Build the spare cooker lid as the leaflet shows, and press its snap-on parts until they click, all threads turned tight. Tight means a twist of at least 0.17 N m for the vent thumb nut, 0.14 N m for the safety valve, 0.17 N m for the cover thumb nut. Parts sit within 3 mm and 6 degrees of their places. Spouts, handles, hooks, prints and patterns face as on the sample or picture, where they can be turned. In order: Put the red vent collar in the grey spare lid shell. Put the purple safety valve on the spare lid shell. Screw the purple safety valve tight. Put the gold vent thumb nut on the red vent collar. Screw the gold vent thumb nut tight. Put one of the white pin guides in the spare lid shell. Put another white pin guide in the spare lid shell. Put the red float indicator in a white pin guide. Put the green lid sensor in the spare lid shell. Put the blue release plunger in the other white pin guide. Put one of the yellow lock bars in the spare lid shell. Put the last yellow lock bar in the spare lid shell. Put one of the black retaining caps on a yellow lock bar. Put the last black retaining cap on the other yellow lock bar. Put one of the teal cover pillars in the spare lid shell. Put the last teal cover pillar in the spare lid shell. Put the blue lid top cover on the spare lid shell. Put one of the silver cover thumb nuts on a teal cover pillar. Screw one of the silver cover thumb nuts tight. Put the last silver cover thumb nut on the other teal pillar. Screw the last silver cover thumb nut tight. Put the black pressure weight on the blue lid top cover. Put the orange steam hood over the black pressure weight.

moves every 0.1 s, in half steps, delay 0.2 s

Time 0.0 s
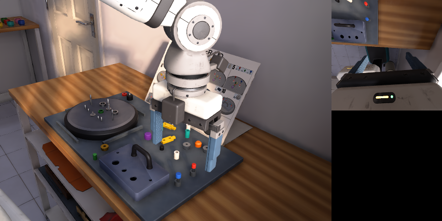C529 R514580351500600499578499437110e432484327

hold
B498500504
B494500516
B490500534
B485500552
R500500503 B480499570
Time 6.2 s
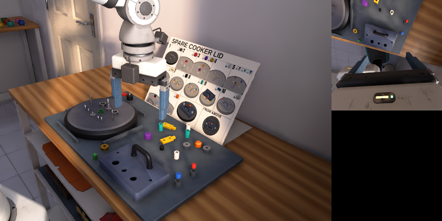C529 R491580390500600499590499455110e416484349

R497500512500500500460 B500500500
R494502529500500500460
R488508557500498500460
R483516580
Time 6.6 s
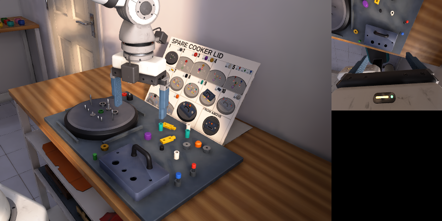C529 R491580393501600499590499455110e417484350

R479524601500496500460
R476530614501496502460
R474534618501496502460
R475534616503496500462
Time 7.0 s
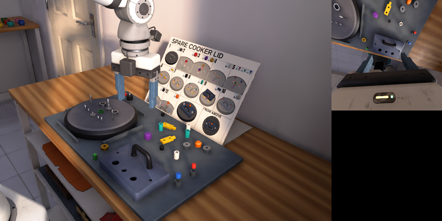C529 R486585414500600499591499458073e423486358

R476536618503494500500
R475538619501494502500
R475540619500494500500
R475540616
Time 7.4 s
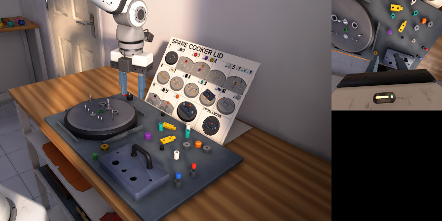C529 R481593439500600499592500461037e430491374

R475540616503496500500
R476540618503494500500
R476542618503494500500
R475542616501494502500
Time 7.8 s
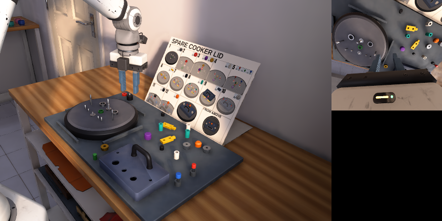C529 R475602465500600499594499465035e435501392

R475542616501494502500
R476544618
R476544618502496499500
R477544615502496499500
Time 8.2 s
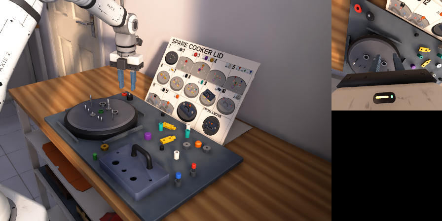C529 R469611490500600499595500468035e436516412

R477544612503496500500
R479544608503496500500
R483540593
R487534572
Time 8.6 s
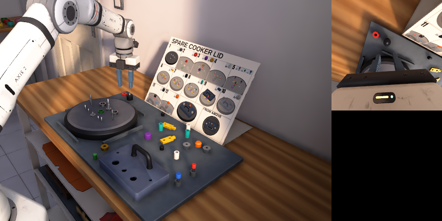C529 R464621515500600500596500471035e436539429

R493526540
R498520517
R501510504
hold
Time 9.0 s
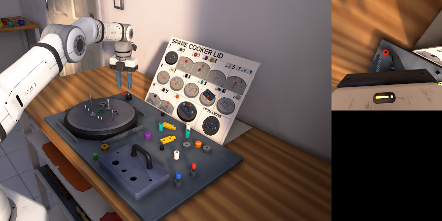C529 R462627525500600500596500471035e436556436

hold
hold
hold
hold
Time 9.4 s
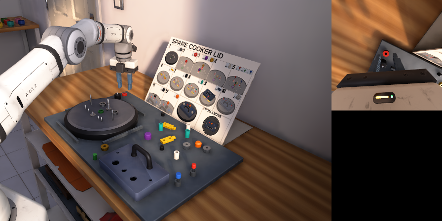C529 R462628525500600500596500471035e436556436

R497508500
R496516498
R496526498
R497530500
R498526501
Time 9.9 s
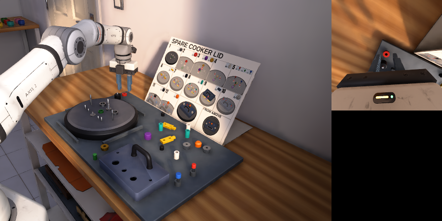C529 R461631525500600500596500471035e436556437

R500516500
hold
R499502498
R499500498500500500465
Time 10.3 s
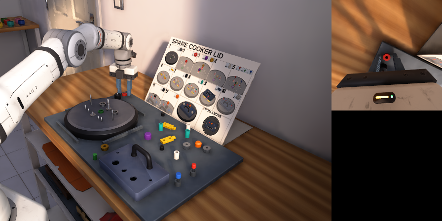C529 R461635525500600500596500471035e436558437

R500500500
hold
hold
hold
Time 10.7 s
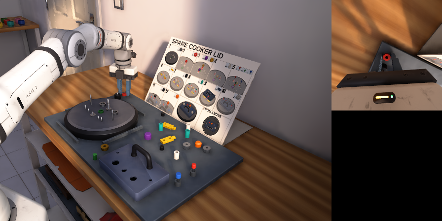C529 R461635525500600500596500471022e436558437

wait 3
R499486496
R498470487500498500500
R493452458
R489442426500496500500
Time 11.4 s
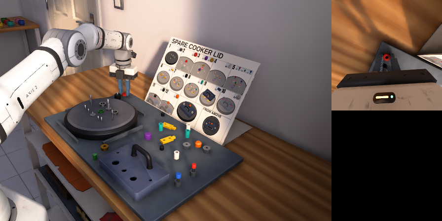C529 R461633524500600500596500471021e435554436

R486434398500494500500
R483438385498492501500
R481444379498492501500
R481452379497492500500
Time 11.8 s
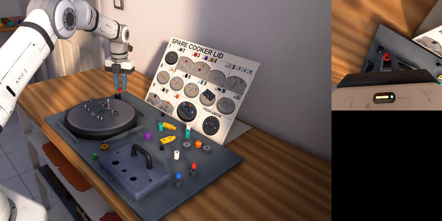C529 R459621507500600501597500475021e433525421

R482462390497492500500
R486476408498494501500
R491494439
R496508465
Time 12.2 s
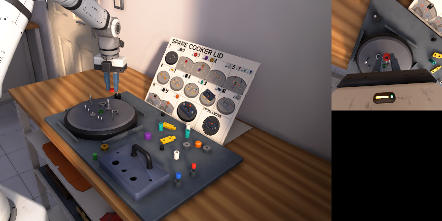C529 R455611483500600501598500481021e428506404

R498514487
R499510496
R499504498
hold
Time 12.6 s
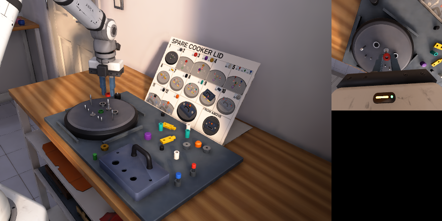C529 R454613476500600500598500481021e428504401

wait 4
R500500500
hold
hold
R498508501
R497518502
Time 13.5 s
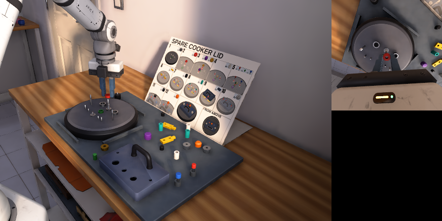C529 R454613476500600500598500481021e428504401

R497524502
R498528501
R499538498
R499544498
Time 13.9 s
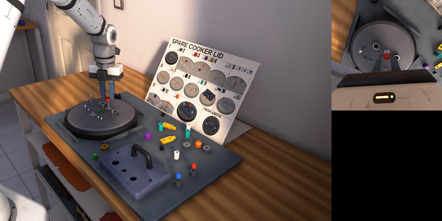C529 R454618477500600500598500481021e429506404

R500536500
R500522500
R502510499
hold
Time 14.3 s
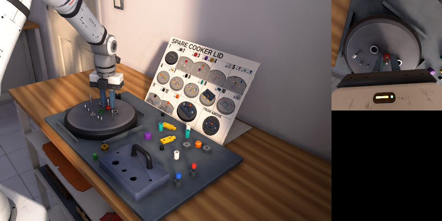C529 R453626477500600500598500482021e430509407

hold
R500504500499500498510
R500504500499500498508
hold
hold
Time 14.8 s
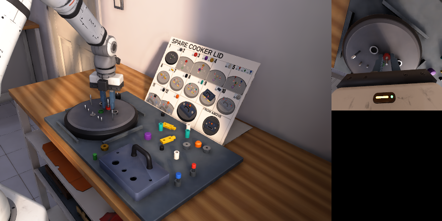C529 R454626477500600500598500482021e430509407

hold
hold
hold
hold
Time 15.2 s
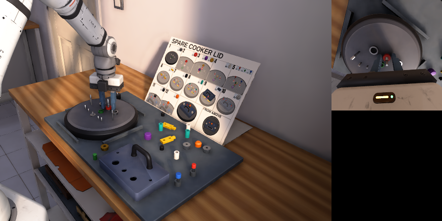C529 R453626477500600500598500482029e430509407

R500486500
R500472500
R499452498
R504442495500498500509
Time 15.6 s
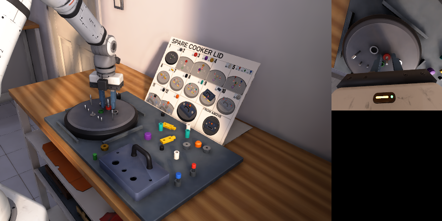C529 R454623477500600500598500482029e429508406

R521452482500490500500
R541472464500478500500
R563490445500462500500
R581502431500448500500
